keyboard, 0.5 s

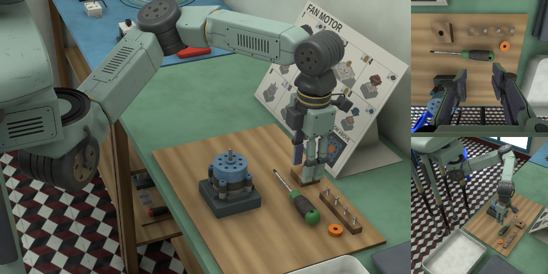R 200 721 989, -1 100 0, 38 1 -92, 48. Base. Camera 864, 0 55 83, 100 0 0

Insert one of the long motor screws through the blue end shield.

> d96 f37 s36 x28
